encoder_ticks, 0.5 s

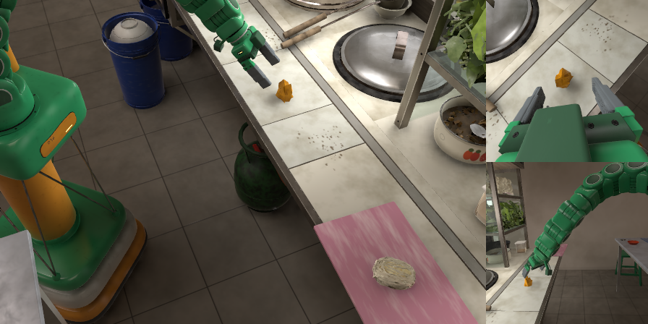R joints -59 10 27 27 -117 16 105, 654 383 890, 65 6 -76, 11 -99 1, 94. Camera 969 -600 1713, -24 60 -76, 93 37 0
1379,2163,2356,2350,717,2236,3241,94

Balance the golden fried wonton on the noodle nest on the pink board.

1368,2170,2354,2346,715,2233,3254,94
